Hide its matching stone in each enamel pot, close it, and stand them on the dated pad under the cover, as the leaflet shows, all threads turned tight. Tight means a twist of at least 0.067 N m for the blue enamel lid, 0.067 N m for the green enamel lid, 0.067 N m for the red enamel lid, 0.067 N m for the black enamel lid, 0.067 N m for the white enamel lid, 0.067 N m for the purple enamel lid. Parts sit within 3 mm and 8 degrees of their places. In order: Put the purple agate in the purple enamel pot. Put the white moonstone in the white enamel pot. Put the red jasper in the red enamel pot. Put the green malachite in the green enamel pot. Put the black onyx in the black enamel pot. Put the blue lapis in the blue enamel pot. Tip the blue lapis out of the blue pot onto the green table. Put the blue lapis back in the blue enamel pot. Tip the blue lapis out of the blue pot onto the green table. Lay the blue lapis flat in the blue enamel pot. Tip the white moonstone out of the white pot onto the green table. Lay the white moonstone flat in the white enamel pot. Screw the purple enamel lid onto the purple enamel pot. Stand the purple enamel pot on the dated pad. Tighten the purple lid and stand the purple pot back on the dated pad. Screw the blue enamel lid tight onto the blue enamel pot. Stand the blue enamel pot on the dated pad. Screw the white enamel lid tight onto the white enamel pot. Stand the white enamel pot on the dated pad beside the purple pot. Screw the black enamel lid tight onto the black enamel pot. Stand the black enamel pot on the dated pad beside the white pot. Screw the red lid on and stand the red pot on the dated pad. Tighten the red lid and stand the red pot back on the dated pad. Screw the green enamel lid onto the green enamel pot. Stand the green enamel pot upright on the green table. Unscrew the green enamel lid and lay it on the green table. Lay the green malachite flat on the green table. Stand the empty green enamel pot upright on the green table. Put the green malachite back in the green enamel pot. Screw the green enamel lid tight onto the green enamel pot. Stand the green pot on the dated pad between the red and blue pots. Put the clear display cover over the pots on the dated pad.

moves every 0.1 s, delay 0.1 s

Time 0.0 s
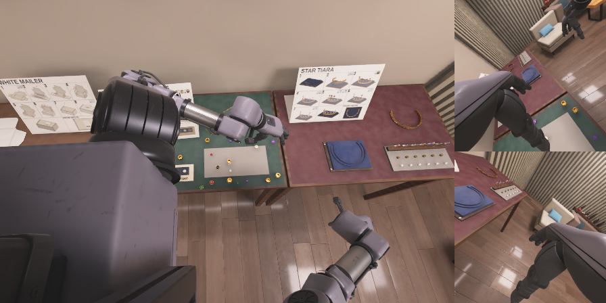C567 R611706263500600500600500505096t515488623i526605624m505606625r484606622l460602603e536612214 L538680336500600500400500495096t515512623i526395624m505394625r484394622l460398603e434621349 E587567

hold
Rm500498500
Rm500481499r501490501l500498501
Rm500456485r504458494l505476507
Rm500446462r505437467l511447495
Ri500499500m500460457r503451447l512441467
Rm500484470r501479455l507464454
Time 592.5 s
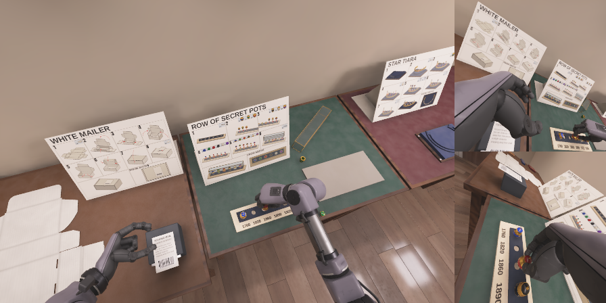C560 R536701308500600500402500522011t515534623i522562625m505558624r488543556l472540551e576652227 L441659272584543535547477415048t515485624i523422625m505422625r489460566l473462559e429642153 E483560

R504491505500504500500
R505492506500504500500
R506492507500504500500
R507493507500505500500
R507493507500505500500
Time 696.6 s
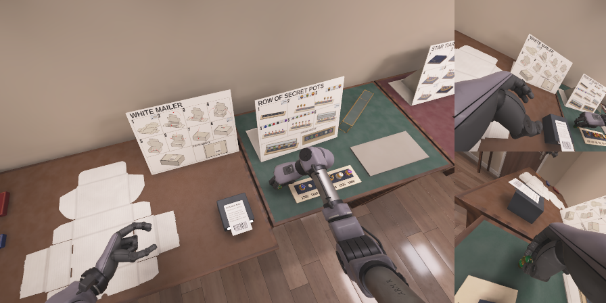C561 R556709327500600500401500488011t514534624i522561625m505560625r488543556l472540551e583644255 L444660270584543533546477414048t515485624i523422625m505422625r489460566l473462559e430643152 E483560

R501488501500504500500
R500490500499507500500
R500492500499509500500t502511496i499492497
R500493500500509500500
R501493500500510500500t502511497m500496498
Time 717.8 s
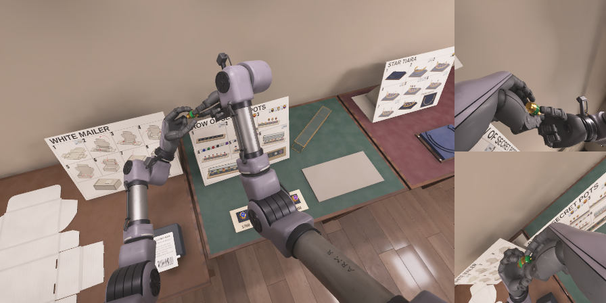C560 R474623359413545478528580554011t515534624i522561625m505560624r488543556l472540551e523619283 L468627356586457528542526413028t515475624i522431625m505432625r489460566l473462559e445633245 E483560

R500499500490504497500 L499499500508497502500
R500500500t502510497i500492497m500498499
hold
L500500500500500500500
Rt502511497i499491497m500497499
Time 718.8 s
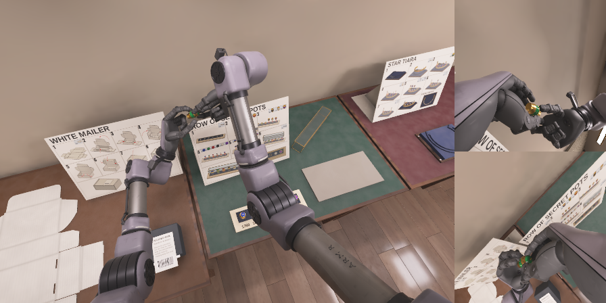C560 R474623359414545477532583546011t515534624i522561625m505560625r488543556l472540551e522616285 L467626357586457528544533416028t515475624i522431625m505432625r489460566l473462559e444631248 E483560

R500499501500496498500 L501499501498501499500m500505500
R500499501500496499500 L500499501498501499500t500496500i500505500m500504500
R500500500501497500500
R500500500 L500500500498501500500t500493498i500504499m500504498
R499500499502500500500 L500500500498501500500t501482494i499508497m500509496r500500497l500500498
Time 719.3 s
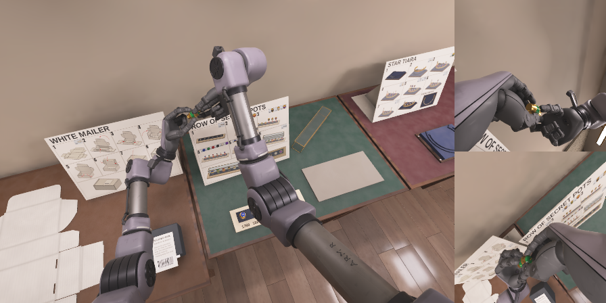C560 R474623359417547472530582548011t515534624i522561625m505560625r488543556l472540551e522614286 L468626357586456528543530415017t515470624i522437626m505438626r489460566l473462559e444631248 E483560

R499500499502500500500 Lt502476491i499511496m500511495
R500500500502499501500 L500500500499500499500t502479493m500510496r500500497l500500497
R500500500502499501500 L500500500498501499500r500500497
R501500500505497501500 L501500499495502499500t503481494i499510497l500500498
R500500499510495503500 L500500499492504498500t503484494i499509497m500509496r500500497l500500498
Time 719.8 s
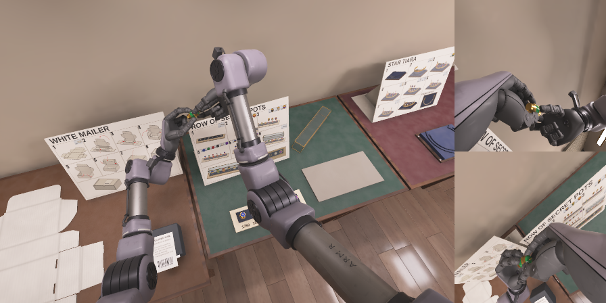C560 R474623359416548473529581552011t515534624i522561625m505560625r488543556l472540551e522615285 L468626357586456528542527413014t515468624i522438625m505439625r489460561l473462556e445632247 E483560

R500500499515493504500 L500500500489505497500t502486496i499508498m500507497r500499497l500500498
R500500499518492505500 L500501500487506496500t502488496i499507498m500506498l500499498
R500500500521490506500 L500500500484507496500t502489497i499506498r500499498l500499498
R500500500524488507500 L501500500481509495500t502490497r500499498l500499498
R500500499526487508500 L501499500480510494500t502491498i500505498m500505498
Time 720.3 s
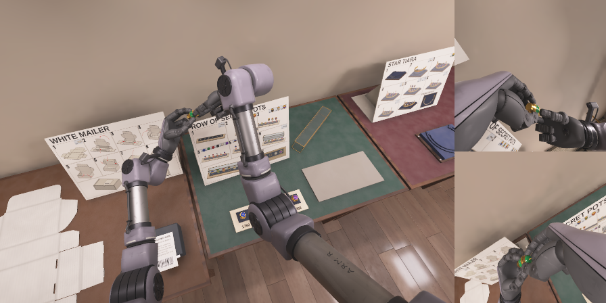C560 R474623359416549475513562577011t516534624i522561625m505559624r488543556l472540551e523622280 L468626357586458528533504406014t514467624i522438625m505439625r488459557l473461553e448637241 E483560

R500499499529487509500t499512497m500498499 L500499500479510494500t503492498r500499499l500499499
R500500499531486509500 L499499500477510494500r500499499
R500501499532485509500t500514496i499489497m500496498 L500500500475511493500t502491497l500499499
R501501500532484509500t501515495m500495498 L500500501475512493500
R501501500534483510500t502516494i499488496m500494497 L500499501474513493500t502490497i500506499
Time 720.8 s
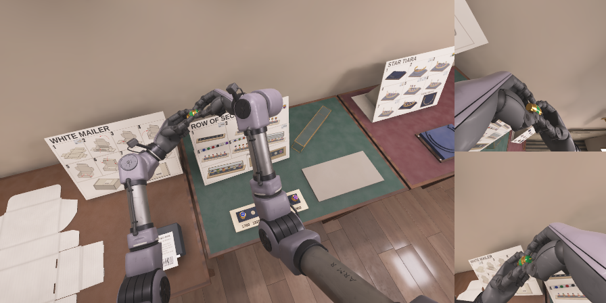C560 R474623358415549479484514598011t515534624i522561625m505560625r488543556l472540551e530633272 L468626357587459528513463408014t515468624i522438625m505440625r488457556l472460551e452638240 E483560

R501501500534484510500t501514495i499489496m500495498 L500499501474512493500t502487496m500505498
R501502499533484510500t501512496i499490496m500496498 L500499501474512493500t502486496i499507498m500506498
R501502499533484510500 L500499501475512493500t502487496m500505498
R500502500533484510500t501513496 L499499502476513493500t503488497
R500502500532484509500t502515495i499490497m500495498 L499499502476512493500t503489497i500505498m500504498
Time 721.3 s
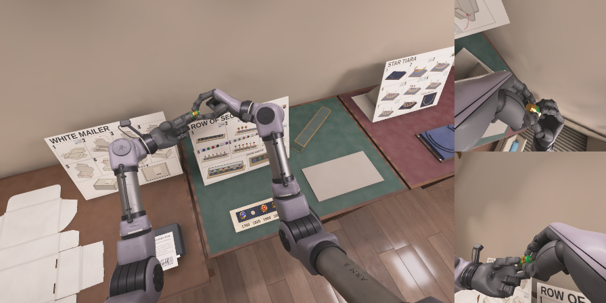C560 R474624358413546482460454579011t514534624i522561625m505560624r488543556l472540551e544637272 L468626357588461528488426434014t515468624i522439625m505440625r488457556l472460551e448633246 E483560

R500501500530485508500t502516494i499489496m500494497 L500498501477511494500
R501501500527486508500t502517494i499488496 L500498501479510494500t502490497i500504499
R501501500525487508500 L500499501481510495500
R501500500524488507500t502517494i499487496m500493498 L500499501483509495500t503489497i500505499
R500499501521490506500t502514495i499488496m500495498 L500498501485508496500
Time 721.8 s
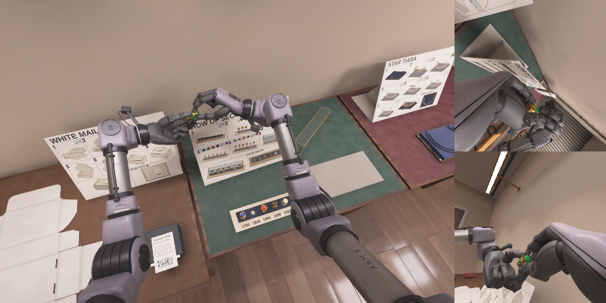C560 R474624359411541483455418536011t515534624i522561625m505560624r488543556l472540551e551630282 L467626357589462526470410470014t514468624i522439625m505439625r488457556l472460551e442623255 E483560

R500500500517492504500t501512496i499489496m500496499 L500499501488507496500
R500500500513494503500t501511497i499491497m500497499 L500499501490505497500
R500501500507496502500 Lt501494498i500503499m500504498
L501500500498501500500
Lt500495499
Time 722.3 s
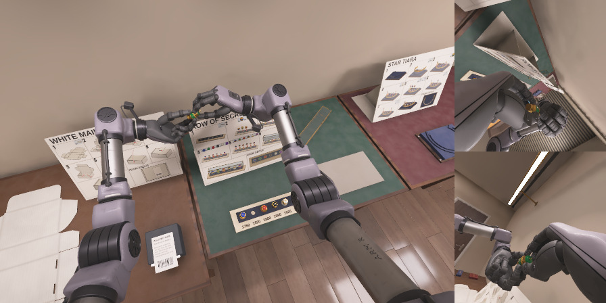C560 R475624359410539482459410511012t515533624i522561625m505559624r488543556l472540551e550621290 L467626357589462525463408488015t516468624i522438625m505438625r488457556l472460551e439614261 E483560

Rt501511497m500498499 L500499500t500493498i500504499m500505498
Ri500492497 Lt501491497m500506498
Rt501510497
Lt500496499i500502499m500503499
R500500500500500499500 L500500500501500500500t500501501i500501500m500501500
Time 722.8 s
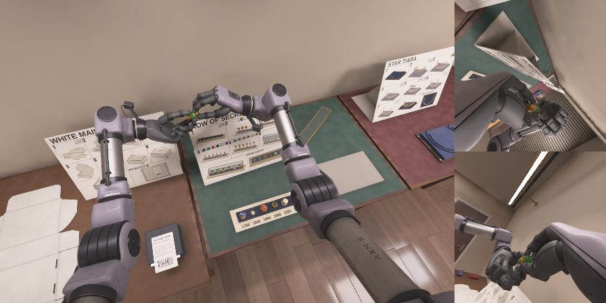C560 R475624359410539482458410511012t515534624i522561625m505560624r488543556l472540551e550621291 L467626357589462525464408488014t516467623i522438625m505438625r488457556l472460551e439614261 E483560

R500500500499500499500t501511497m500497499 L500500500502499500500t500501500i500499500m500499500
R500500500498501499500 Lt500501500
R500500500495502499500 L500500500503498501500t500501500i500499500m500499500
R499500500491505497500 L500499500507497502500t500502500i500499500m500499500
R500500499484508496500 L501500500512494503500t500504500i500496500m500496499
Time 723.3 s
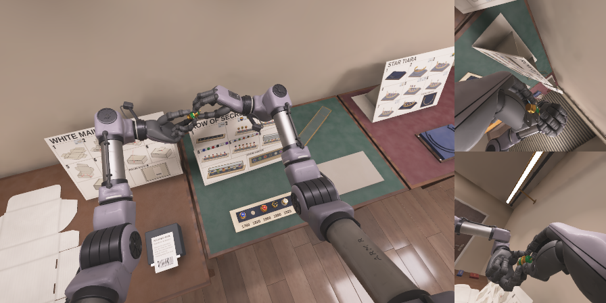C560 R475624359410540482457411516012t515533624i522561625m505560625r488543556l472540551e550622290 L467626357589462525465408483018t516470624i522436625m505436625r488457556l472460551e439616260 E483560

R500500498478511494500t501512496i499491497m500496498 L501500499517492504500t500503500i500496500m500496499
R500500499474513493500 L500501499520490505500m500496499
R499499500470515492500t502514495i499490497 L500500499523489506500t500501500m500498500r500501504l500501503
R499499500466516491500t503516495i499489497m500495498 L500501499526487507500t499502500r500501505l500501504
R499498499463518490500t503518493i499489496m500494497 L500501499528486507500m500500501r500501506l500501505
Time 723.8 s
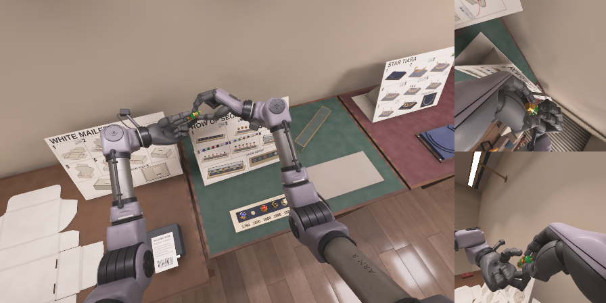C560 R474624359412544482455435561011t514534624i522561625m505560624r488543556l472540551e550634278 L467626357588461526479417448026t516473624i522432625m505431624r488458558l472461552e444627252 E483560

R499498500462519490500t503518494 L500501499529486508500r500501505l500501505
R499497501460521489500t503517494m500494498 L500500500530485508500i500499500r500501505l500501504
R499498501458521488500 L501501500531484508500l500501503
R499499501458520488500 L501501499531485508500
R499499501460519488500 L500500500531485508500
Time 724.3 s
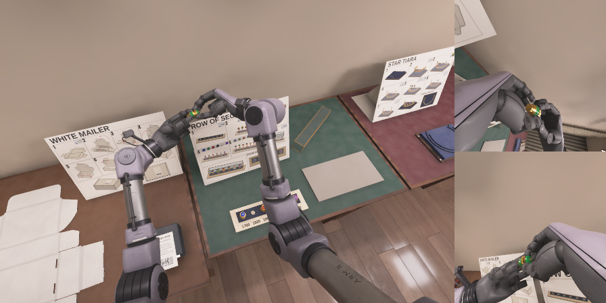C560 R474623358414547480477500597011t514534624i522561625m505560624r488543556l472540551e537636271 L468626357587460528507454411028t515475624i522431625m505431625r489460565l473462559e451636242 E483560

R499499501460519487500 L500501500531485508500
R499499501461518488500 L500502500528486507500
R499499501463517489500 L501502500527487507500
R499499501467515490500 L500500500524489507500
R499499501471513491500 L500501500522490506500
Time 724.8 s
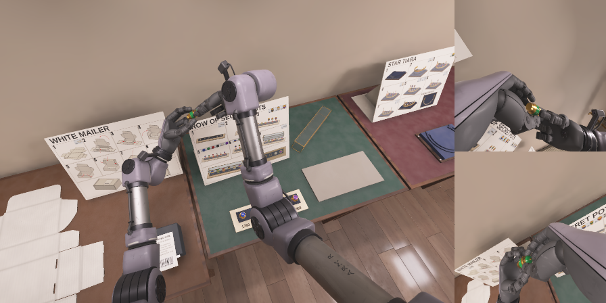C560 R474623359416547475513563576011t514534624i522561625m505560625r488543556l472540551e525625278 L468627357586457528533505406028t515475624i522431625m505431625r489460565l473462559e449638240 E483560

R499500501475511492500 L500500500519491505500
R500500501481509494500 L500500500515493504500
R501500500487506496500 L499500500510495503500
Rt503513496i499491497m500496498
R500500500498500499500t502510497i500492498m500497499
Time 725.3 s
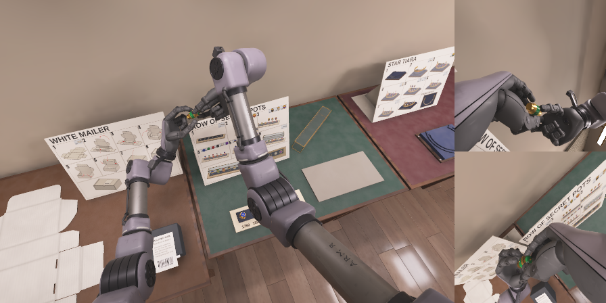C560 R474623359416547472531583546011t515534624i522561625m505560625r488543556l472540551e522614286 L468627357585456528544532416028t515475624i522431625m505431625r489460565l473462559e444631248 E483560

hold
hold
L500500500501500500500
hold
hold
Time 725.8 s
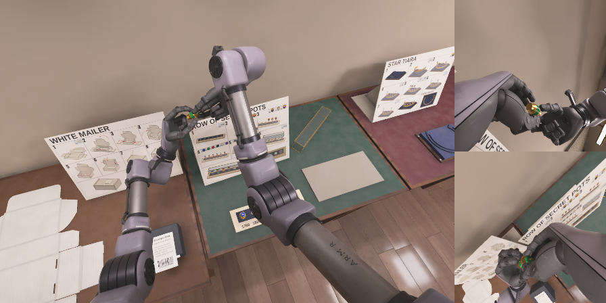C560 R474623359417547472532583546012t515534624i522561625m505560625r488543556l472540551e522613287 L468627357585456528544533416028t515475624i522431625m505431625r489460565l473462559e444630248 E483560

Rt501509497
R500500500501501500500t501509498m500498499 L501499500499500500500t500498500i500504500m500504500
R500499500502501500500 Lt500496500i500505500m500505500
Rt502510497 L501499501499501500500i500505500m500505500
R500499500502500500500 L500499501498501500500t500497501i500504500m500504500
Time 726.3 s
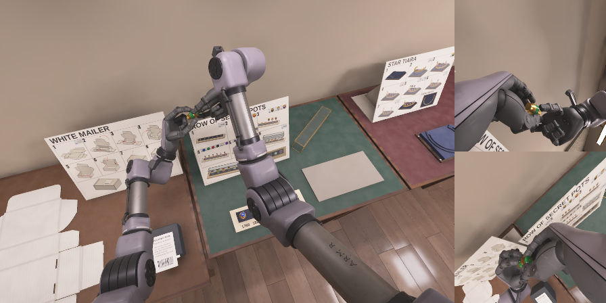C560 R474623359416548473532582547012t515533624i522561625m505560625r488543556l472540551e522614286 L468626357586456528544532416022t515472624i522435625m505435625r489460565l473462559e444631248 E483560

R500499500503500500500 L500498501498501500500t500497501
Rt502509498i500493498 Lt501500500m500501500
R500500500502499500500 L500500500499501499500t501490497i500506498m500505498r500500499l500500499
R500500501 L500500500498501499500t502483494i499510497m500508496r500500497l500500497
R500500500501499500500 Lt501488496i499507498m500505498
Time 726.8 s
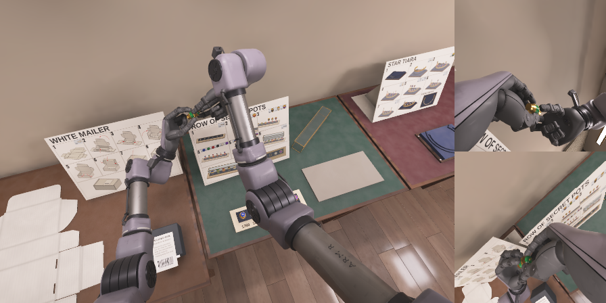C560 R474623359417549474532581550012t515533625i522561626m505560625r488543556l472540551e521615285 L468626357586456527542529414016t515469624i522438625m505439625r489459565l473462559e445632247 E483560

R501501500501499501500t501509497 L500501499498500500500t501489497i499508498m500505498r500500497l500500498
R500500500504498501500t500508497m500499499 L500500500497501499500t501490497r500500497l500500498
R500500500508497502500i500493498 L501500499495503499500i499507498l500500498
R500500500512495503500t501508498 L500500499491504498500t501491498m500504499r500500497l500500498
R500500499515493504500t502510497i500492497m500497499 L500500499488506497500t501492498i500506498l500499498
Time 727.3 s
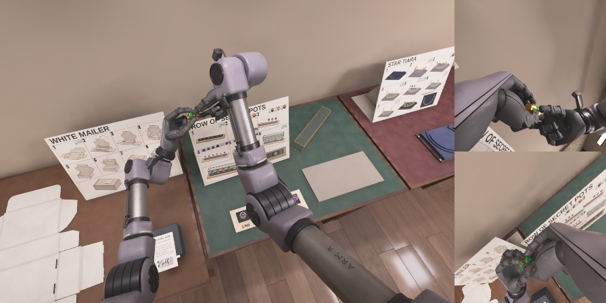C560 R474623359416549475528577557012t515533624i522561626m505560624r488543556l472540551e522616284 L468626357586457528540523411015t514469624i522438625m505440625r489459560l473462555e446634245 E483560

R501500499519491505500t502513497m500496499 L500500500485507496500r500499497l500499498
R500500500522489506500t502513496 L500500500484508495500l500499498
R500500500525488507500i499492497 L500499500482508495500t502492498l500499498
R501500500526487508500 L500499500480509494500t502493498r500499499
R501500499527487508500 L499499500480509494500t502492498l500499499
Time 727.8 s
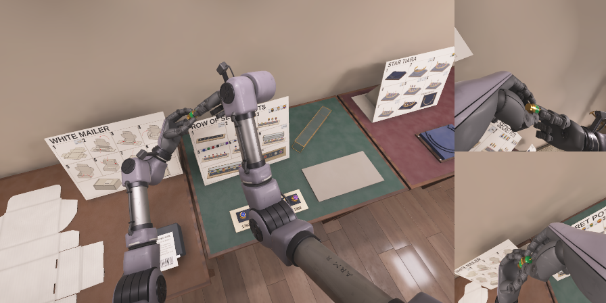C560 R474623359416549478508552585012t515533624i522560625m505559624r488543556l472540551e524625277 L468626357586458528528495404015t514469624i522438625m505440625r488458557l472461552e450638240 E483560

R501501500527487508500t502515495i499491497m500496498 L499499500479510494500r500499499
R501501500526488508500t502516495i499490497m500495498 L499499500480510495500
R501501500526488508500t502517495 L500499501481509495500
R501501500524489507500 L500499501483508495500
R501501500520490506500t501513496m500496498 L500499500484507495500
